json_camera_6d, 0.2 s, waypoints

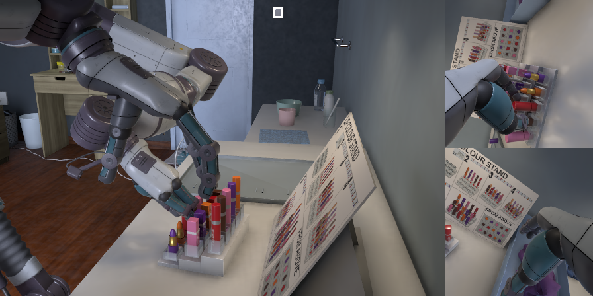R -88 38 587, 0 96 29, 97 7 -22, 119, tips 21 -14 152, 30 130 154, 6 130 155. L -80 134 900, 46 67 58, -67 -16 72, 18, tips 21 -31 154, 23 -85 155, 8 -54 93. Base. Camera 462, 0 -96 -30
{"right": {"position": [-0.088, 0.038, 0.587], "rotation": [0.228, -0.285, 0.931, 0.974, 0.066, -0.218], "gripper": 0.119, "thumb": [0.021, -0.014, 0.152], "index": [0.030, 0.130, 0.154], "middle": [0.006, 0.130, 0.155]}, "left": {"position": [-0.080, 0.134, 0.900], "rotation": [-0.579, 0.723, -0.378, -0.672, -0.161, 0.723], "gripper": 0.018, "thumb": [0.021, -0.031, 0.154], "index": [0.023, -0.085, 0.155], "middle": [0.008, -0.054, 0.093]}, "base": [0.000, 0.000, 0.000]}

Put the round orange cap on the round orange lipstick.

{"right": {"position": [-0.088, 0.038, 0.587], "rotation": [0.228, -0.287, 0.930, 0.974, 0.067, -0.218], "gripper": 0.119, "thumb": [0.021, -0.014, 0.152], "index": [0.030, 0.130, 0.154], "middle": [0.006, 0.130, 0.155]}, "left": {"position": [-0.080, 0.118, 0.896], "rotation": [-0.579, 0.723, -0.377, -0.672, -0.161, 0.723], "gripper": 0.018, "thumb": [0.021, -0.030, 0.154], "index": [0.023, -0.086, 0.155], "middle": [0.008, -0.054, 0.093]}, "base": [0.000, 0.000, 0.000]}
